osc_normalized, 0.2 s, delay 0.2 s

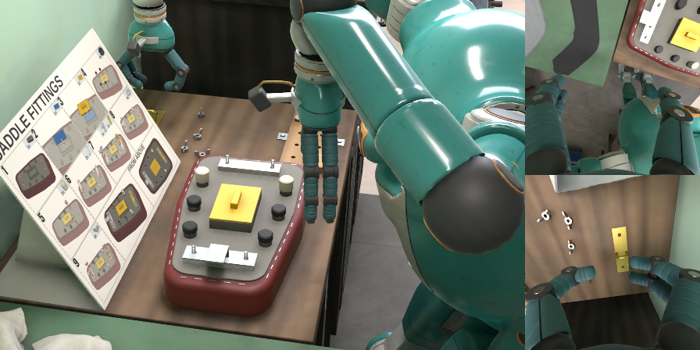R 537 -363 94, 0 0 -100, 93 -36 0, 43, tips 0 -30 130, 12 29 131, -12 29 130. L 301 250 292, 0 0 -100, 0 -100 0, 126, tips 0 75 145, 12 -74 147, -12 -74 147. Base. Camera 430 1165 912, -6 -83 -56, -100 6 1

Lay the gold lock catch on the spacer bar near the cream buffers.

[0.005, -0.011, -0.009, -0.002, -0.011, 0.007, 0.33, 0.000, 0.000, 0.000, 0.000, 0.000, 0.000, 0.000, 0.000, 0.000, 0.000, 0.000, 0.000, 0.000, 0.000, 0.000, -1.00, 0.000, 0.000, 0.000, 0.000, 0.000, 0.000, 0.000, 0.000, 0.000, 0.000, 0.000, 0.000]
